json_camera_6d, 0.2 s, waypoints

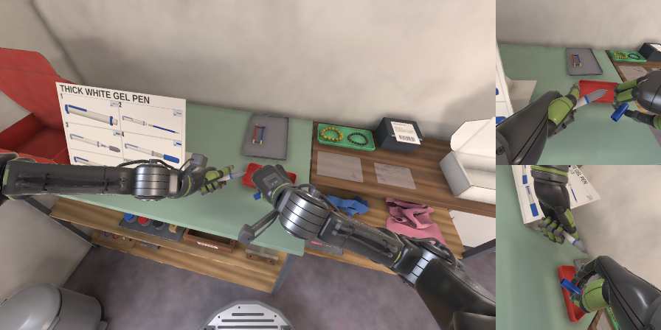R 46 71 557, 9 35 93, -47 -81 35, 10, tips 16 33 125, 24 59 126, 7 58 125, -10 43 56, -22 41 51. L -55 84 575, 61 63 48, -2 62 -78, 0, tips 54 -100 78, 23 -46 56, 5 -44 53, -13 -43 49, -29 -45 52. Base. Head 0 49. Camera 570, 0 -66 -76
{"right": {"position": [0.046, 0.071, 0.557], "rotation": [-0.876, 0.473, -0.092, -0.474, -0.810, 0.345], "gripper": 0.010, "thumb": [0.016, 0.033, 0.125], "index": [0.024, 0.059, 0.126], "middle": [0.007, 0.058, 0.125], "ring": [-0.010, 0.043, 0.056], "little": [-0.022, 0.041, 0.051]}, "left": {"position": [-0.055, 0.084, 0.575], "rotation": [0.791, -0.469, -0.394, -0.021, 0.622, -0.782], "gripper": 0.000, "thumb": [0.054, -0.100, 0.078], "index": [0.023, -0.046, 0.056], "middle": [0.005, -0.044, 0.053], "ring": [-0.013, -0.043, 0.049], "little": [-0.029, -0.045, 0.052]}, "base": [0.000, 0.000, 0.000], "head": [-0.001, 0.854]}

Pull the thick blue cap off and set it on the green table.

{"right": {"position": [0.048, 0.087, 0.569], "rotation": [-0.847, 0.488, -0.211, -0.528, -0.730, 0.434], "gripper": 0.000, "thumb": [0.016, 0.049, 0.120], "index": [0.022, 0.051, 0.123], "middle": [0.006, 0.049, 0.120], "ring": [-0.011, 0.042, 0.056], "little": [-0.022, 0.041, 0.051]}, "left": {"position": [-0.055, 0.084, 0.575], "rotation": [0.791, -0.468, -0.394, -0.021, 0.622, -0.782], "gripper": 0.000, "thumb": [0.055, -0.100, 0.078], "index": [0.023, -0.047, 0.055], "middle": [0.005, -0.046, 0.053], "ring": [-0.013, -0.044, 0.047], "little": [-0.029, -0.045, 0.052]}, "base": [0.000, 0.000, 0.000], "head": [-0.002, 0.853]}
